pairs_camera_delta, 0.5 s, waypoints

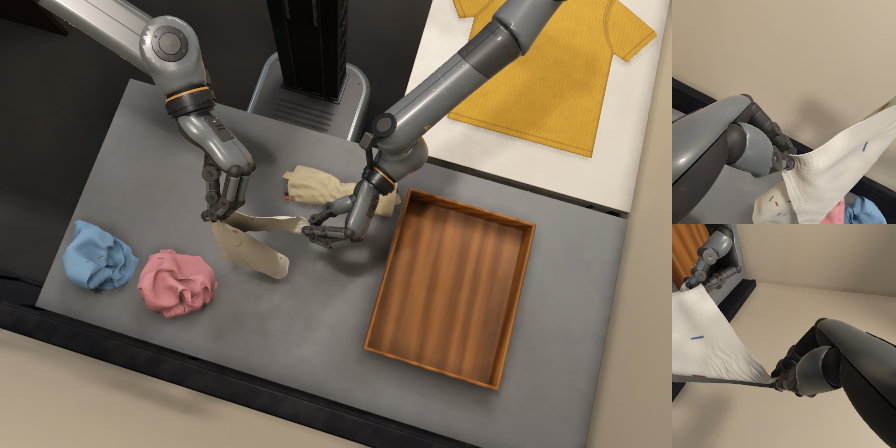R -173 -24 722, -30 87 40, 91 38 -15, 0, tips 14 44 124, 24 51 125, 6 51 126, -13 48 121. L -46 8 903, -92 23 33, -15 -95 26, 0, tips 14 -40 124, 24 -50 125, 6 -52 126, -13 -48 121. Base. Camera 1165, 0 -20 -98

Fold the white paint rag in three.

R: position x=-2 y=+9 z=+6 rotation rx=+7.9 ry=+8.5 rz=+10.1 thumb thumb_x=+6 thumb_y=+29 thumb_z=-13 index index_x=-2 index_y=-17 index_z=-7 middle middle_x=+0 middle_y=-11 middle_z=-6 ring ring_x=+0 ring_y=+0 ring_z=+0 | L: position x=+22 y=+21 z=-16 rotation rx=-0.7 ry=+8.9 rz=+9.4 thumb thumb_x=+6 thumb_y=-31 thumb_z=-14 index index_x=-2 index_y=+17 index_z=-7 middle middle_x=+0 middle_y=+11 middle_z=-6 ring ring_x=+0 ring_y=+0 ring_z=+0 | base forward=+0 left=+0 turn_left=+0.0
